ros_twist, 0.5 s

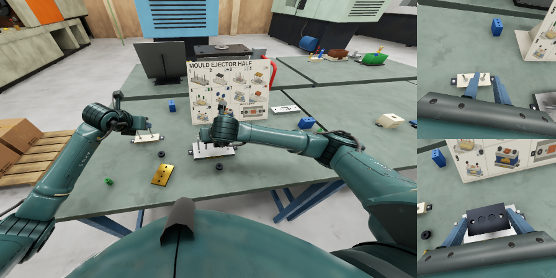R 500 -94 954, 67 -1 -75, 0 -100 1, 86. L 588 182 972, 68 -18 -71, -26 -97 0, 30. Base. Head -9 46. Camera 110 -12 1342, 69 -11 -71, -15 -99 0

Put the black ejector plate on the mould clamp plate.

right_twist: {linear: {x: 0.000, y: 0.001, z: -0.065}, angular: {x: 0.00, y: 0.00, z: 0.00}}
right_gripper: {position: 0.076}
left_twist: {linear: {x: 0.000, y: 0.000, z: 0.000}, angular: {x: 0.00, y: 0.00, z: 0.00}}
left_gripper: {position: 0.030}
cmd_vel: {linear: {x: 0.000, y: 0.000}, angular: {z: 0.000}}
head: {pan: 0.00, tilt: 0.00}
